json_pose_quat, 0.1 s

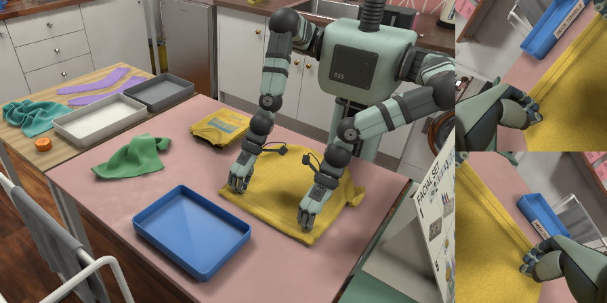R 591 -96 818, 1 0 -100, 100 -1 1, 5, tips 12 31 104, 18 48 105, 3 48 105, -10 48 102. L 592 117 820, 2 -1 -100, -100 1 -2, 5, tips 12 -31 105, 17 -48 105, 3 -48 106, -10 -49 102. Base. Camera 1234 357 1534, -63 -50 -59, -62 78 0
{"right": {"position": [0.591, -0.096, 0.818], "rotation": [0.007, 0.711, 0.704, 0.004], "gripper": 0.005, "thumb": [0.012, 0.031, 0.104], "index": [0.018, 0.048, 0.105], "middle": [0.003, 0.048, 0.105], "ring": [-0.010, 0.048, 0.102]}, "left": {"position": [0.592, 0.117, 0.820], "rotation": [0.005, -0.705, 0.709, -0.009], "gripper": 0.005, "thumb": [0.012, -0.031, 0.105], "index": [0.017, -0.048, 0.105], "middle": [0.003, -0.048, 0.106], "ring": [-0.010, -0.049, 0.102]}, "base": [0.000, 0.000, 0.000]}

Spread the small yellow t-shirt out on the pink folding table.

{"right": {"position": [0.592, -0.096, 0.818], "thumb": [0.013, 0.031, 0.104], "middle": [0.003, 0.049, 0.105]}, "left": {"position": [0.593, 0.117, 0.819], "index": [0.017, -0.049, 0.105], "middle": [0.003, -0.049, 0.106]}}
